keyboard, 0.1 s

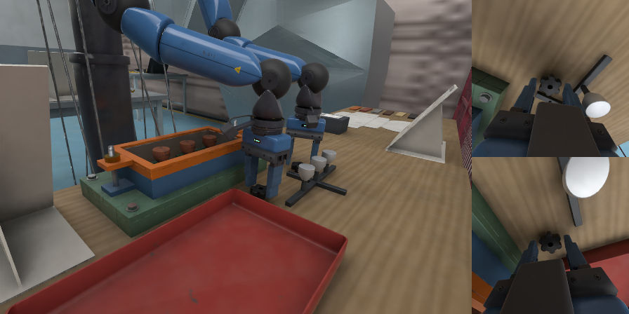R 69 248 479, 0 100 -1, 65 -1 -76, 54. L 194 247 635, 0 100 -1, 94 -1 -33, 54. Base. Camera 279, 2 36 93, 100 -5 0

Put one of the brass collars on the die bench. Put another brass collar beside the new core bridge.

R> a4 r14 s1 e1 x9 L> a3 r14 w1 x9
